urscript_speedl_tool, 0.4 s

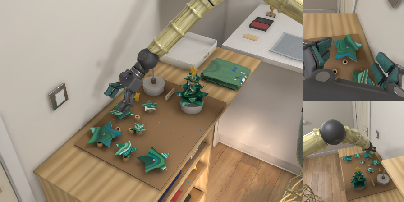R -184 985 1141, -62 69 -37, -49 2 87, 106. Camera 1151, -2 65 76, 100 3 0

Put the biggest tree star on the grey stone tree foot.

speedl(in_tool([-0.020, -0.014, 0.144, 0.21, -0.06, -0.27]), a=5)
rq_move(14)
